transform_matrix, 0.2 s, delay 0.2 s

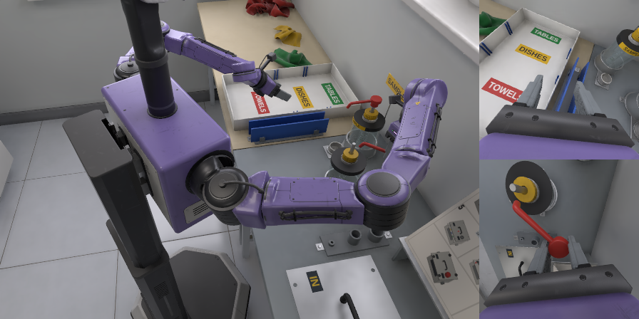R 578 -314 250, 0 1 -100, 98 -19 0, 36. L 574 168 178, 76 -12 -64, -16 -99 0, 62. Base. Camera -161 -609 962, 39 55 -74, 82 -57 0
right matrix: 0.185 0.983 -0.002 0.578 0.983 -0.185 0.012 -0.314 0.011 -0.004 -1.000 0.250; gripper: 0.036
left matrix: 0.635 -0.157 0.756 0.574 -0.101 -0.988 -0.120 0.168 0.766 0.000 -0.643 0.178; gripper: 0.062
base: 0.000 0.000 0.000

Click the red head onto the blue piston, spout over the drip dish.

right matrix: -0.404 0.915 -0.017 0.551 0.915 0.404 0.016 -0.231 0.022 -0.009 -1.000 0.268; gripper: 0.026
left matrix: 0.635 -0.157 0.756 0.575 -0.101 -0.988 -0.120 0.168 0.766 0.000 -0.643 0.178
